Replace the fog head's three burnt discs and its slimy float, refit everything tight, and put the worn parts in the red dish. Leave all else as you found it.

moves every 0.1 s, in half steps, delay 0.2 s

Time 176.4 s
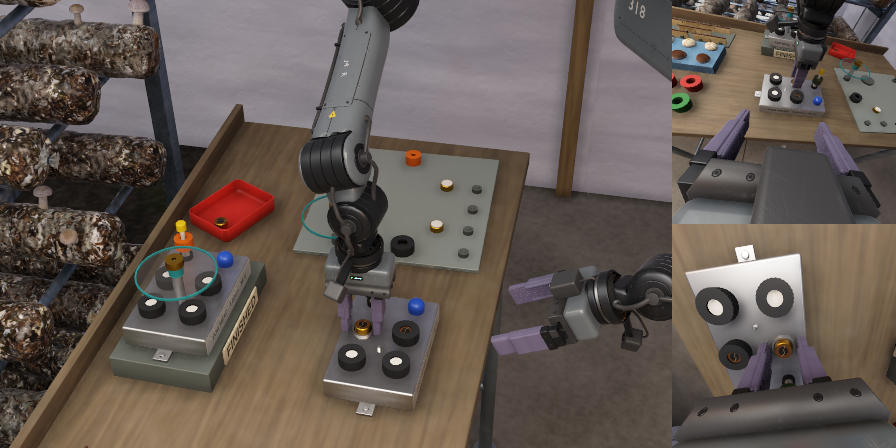C538 R499764535500600500402500521037e509658598 L547737508419550530534500594094e620683416

hold
hold
hold
hold
hold
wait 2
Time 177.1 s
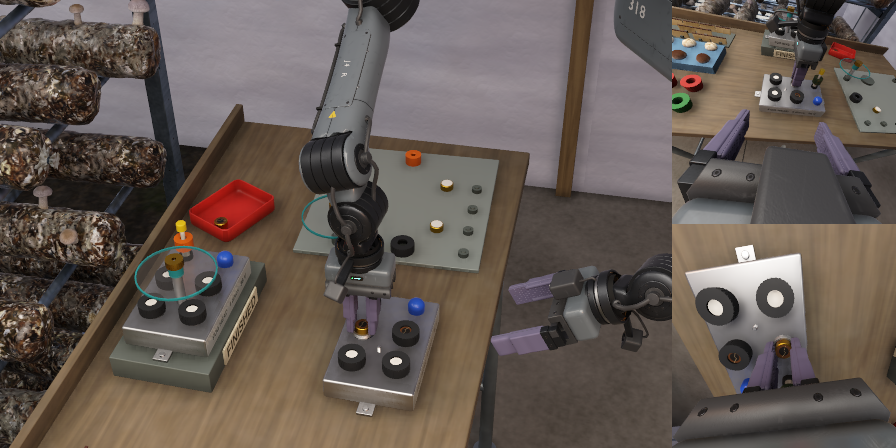C538 R499764535500600500402500521021e509658598 L547737508419550530534500594094e620683416

R500496500
R496488504
R479474517502500504500
R460462534503500510500
R441464553503500512500
R428474568503500510500
R424482575503500510500
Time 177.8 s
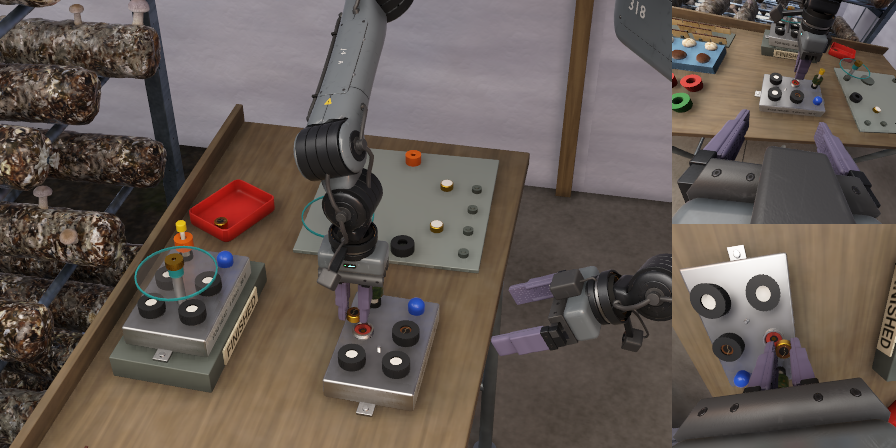C538 R493758540495600501402495521021e508653605 L547737508419550530534500594094e620683416

R424486575503500512500
R426492578503500512500
R429494580503500512500
R431494582503500512500
R433496584503500512500
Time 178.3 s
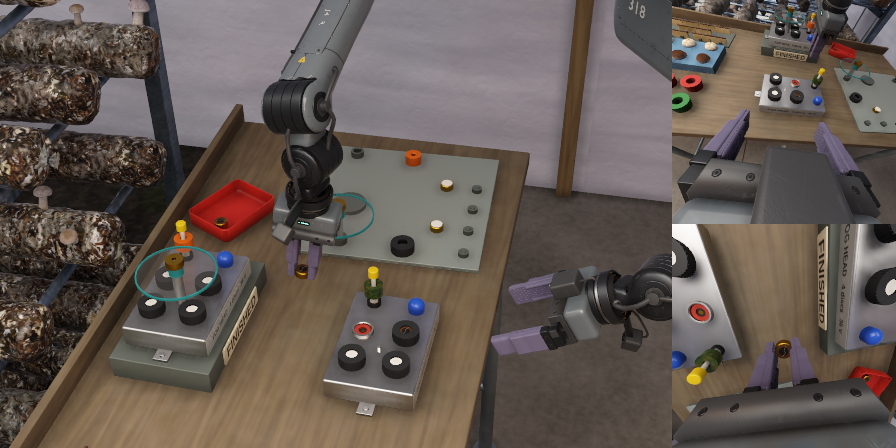C538 R472754561485599503403485521021e509647618 L547737508419550530534500594094e620683416

R437498588503500512500
R441500590503500512500
R443500591503500512500
R447502593503500512500
R451504595503500512500
